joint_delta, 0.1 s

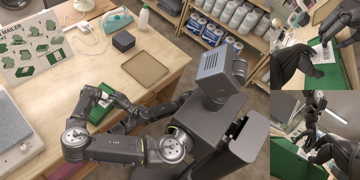R joints 14 7 -66 104 -69 -63 81, 466 81 956, 80 14 -58, 59 -1 81, 27, tips 13 18 104, 18 57 105, 3 58 105, -11 58 102, -23 60 92. L joints 92 43 -112 100 83 -39 3, 524 121 942, -2 12 -99, -55 83 11, 59, tips 13 -3 104, 21 -74 106, 3 -75 105, -10 -76 102, -23 -78 91. Torso joints 777. Base. Camera 49 502 1945, 31 -47 -83, -76 -65 9

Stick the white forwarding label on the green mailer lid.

R484506493520490491493498t500502500i500499500m500500500r500500500l500500500 L496491496488501494499502t500500500i498495500m500500500r500500500l500500500 B500500500
